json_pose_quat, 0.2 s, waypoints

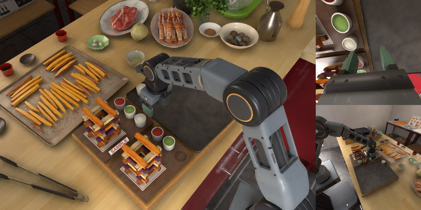R 529 -172 125, 8 -1 -100, -25 -97 -1, 58. Camera 196 384 930, 31 -54 -78, -87 -49 -1
{"arm": {"position": [0.529, -0.172, 0.125], "rotation": [0.000, 0.991, -0.124, 0.042], "gripper": 0.058}}

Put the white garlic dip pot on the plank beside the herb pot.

{"arm": {"position": [0.570, -0.206, 0.120], "rotation": [0.001, 0.992, -0.124, 0.026]}}
